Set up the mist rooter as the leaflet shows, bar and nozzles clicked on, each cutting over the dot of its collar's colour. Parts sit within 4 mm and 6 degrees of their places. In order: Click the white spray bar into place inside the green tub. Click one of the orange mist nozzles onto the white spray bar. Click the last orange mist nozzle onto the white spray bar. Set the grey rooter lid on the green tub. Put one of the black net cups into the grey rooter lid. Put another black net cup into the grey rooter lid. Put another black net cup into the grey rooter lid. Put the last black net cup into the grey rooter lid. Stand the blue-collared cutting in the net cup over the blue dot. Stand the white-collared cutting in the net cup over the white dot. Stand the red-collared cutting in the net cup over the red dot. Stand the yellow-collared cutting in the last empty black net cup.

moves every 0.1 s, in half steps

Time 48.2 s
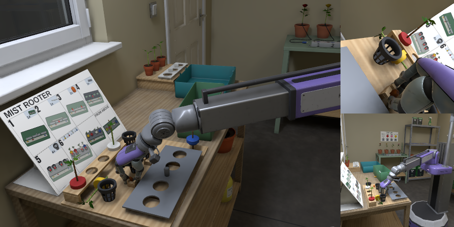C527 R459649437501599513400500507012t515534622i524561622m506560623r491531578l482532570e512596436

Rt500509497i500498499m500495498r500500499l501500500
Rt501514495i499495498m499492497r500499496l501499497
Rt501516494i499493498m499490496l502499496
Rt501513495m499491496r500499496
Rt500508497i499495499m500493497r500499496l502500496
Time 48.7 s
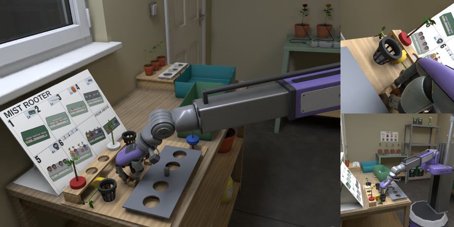C527 R459650438501599513400500507007t516537621i524560622m506559623r491531575l483531566e512596436

Rr500499496l501500496
Rr500499496
Rt500509497r500499496l501499496
R504494505i499496499r500499496l501500496
R507486516
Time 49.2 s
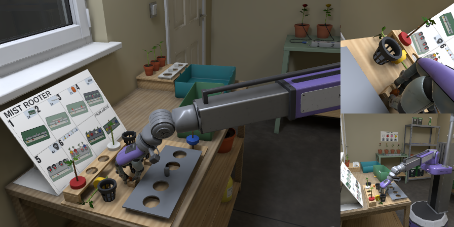C527 R459649438501599513400500507008t516537621i523560622m506558623r491529570l483531560e512596436

R510470524r500500496l500500498
R510450517r500500496l500500498
R510434507
R509422505t499509497r500500496
R514418518
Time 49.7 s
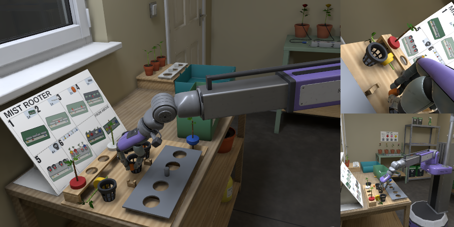C527 R461637441501599513400500507008t516536622i523560622m506558623r492529565l483531556e514585439

R531440550499502498500
R548462579499504498500t500510496i500495499
R557474595500506500500m500493497
R560476596501506502500t500510497i499496499
R557476595500506500500t500511496i499496499
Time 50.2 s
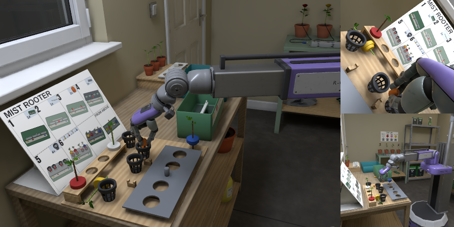C527 R473626460501599512401500511007t515536622i524559622m507558623r492529565l483531556e526576454

R556476593498506501500t501513496i499495499m499492497
R556476593500506500500t501511496i499496499
R559476594500506500500t500509497m499493497
R557478595500506500500t501511496m500492497
R557478595500506500500t501510496i499497499m500493497
